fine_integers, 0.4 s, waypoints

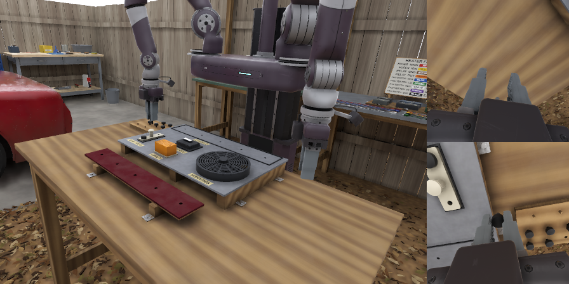R 206 -334 108, -1 -1 -100, 0 -100 1, 18. L 247 344 133, 0 0 -100, -85 -53 0, 35. Base. Camera 838 573 413, -70 -63 -35, -68 73 5
20615,-33418,10833,31341,-22,-173,1812,24692,34435,13263,-27396,15281,-21,3451,0,0,0

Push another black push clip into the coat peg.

23357,-26070,10600,31440,8,-52,45,24703,34513,13224,-27396,15282,-22,3451,1,-2,2
